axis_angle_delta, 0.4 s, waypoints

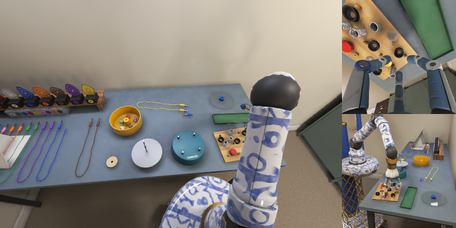R 559 -102 85, 0 1 -100, 72 -70 -1, 42, tips 0 -29 147, 25 15 147, -25 15 147. Base. Head 19 52. Camera 11 175 753, 58 20 -79, 32 -95 0

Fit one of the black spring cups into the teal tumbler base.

position: 0.3 0.3 -6.0; rotation: 0.03 -0.04 1.00 4.6; gripper: 4.2; thumb: 0.0 0.0 0.0; index: 0.0 0.0 0.0; middle: 0.1 -0.1 0.0
base: 0.0 0.0 0.0
